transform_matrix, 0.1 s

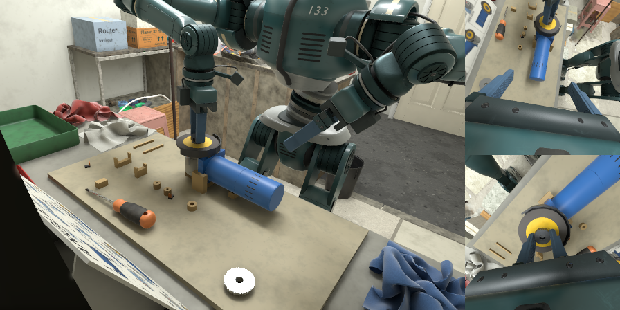R 387 -61 127, 0 0 -100, 47 88 0, 29. L 378 203 216, 0 -64 -76, -100 0 0, 110. Base. Camera 875 405 438, -71 -52 -47, -62 78 7
right matrix: -0.881 0.473 -0.002 0.387 0.473 0.881 0.005 -0.061 0.004 0.003 -1.000 0.127; gripper: 0.029
left matrix: 0.000 -1.000 0.000 0.378 -0.765 0.000 -0.644 0.203 0.644 0.000 -0.765 0.216; gripper: 0.110
base: 0.000 0.000 0.000

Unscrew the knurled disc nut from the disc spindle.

right matrix: -1.000 0.022 0.000 0.388 0.022 1.000 0.000 -0.061 0.000 0.000 -1.000 0.126; gripper: 0.000
left matrix: 0.000 -1.000 0.000 0.379 -0.765 0.000 -0.644 0.203 0.644 0.000 -0.765 0.216
